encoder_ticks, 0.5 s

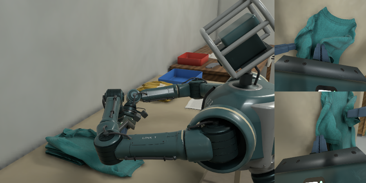R joints 75 39 -82 79 -68 64 -151, 537 -109 24, -1 62 -79, -1 79 62, 2. L joints 78 13 -74 83 78 -98 -113, 487 6 64, 0 -7 -100, -2 100 -7, 3. Torso joints 281. Base. Camera -121 1066 676, 42 -86 -30, -90 -44 0
2900,2495,1114,2943,1272,2780,333,2,2932,2202,1211,2990,2935,935,766,3,281,0,0,2048

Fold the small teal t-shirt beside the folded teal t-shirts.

2900,2495,1114,2943,1272,2781,334,2,2913,2186,1220,2980,2929,971,767,1,281,0,0,2048
